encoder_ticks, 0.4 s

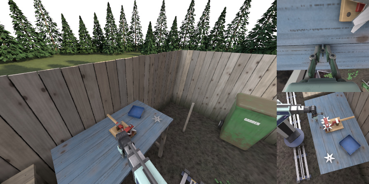R joints -48 83 54 41 0 -83 -13, 420 406 16, 0 0 -100, 87 -49 0, 17. Torso joints 663. Base. Camera 43 192 840, 85 21 -48, 24 -97 0
1506,2991,54,41,2049,1103,1901,17,663,0,0,2048

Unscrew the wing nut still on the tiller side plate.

1506,2992,54,41,2049,1102,1901,36,663,0,0,2048
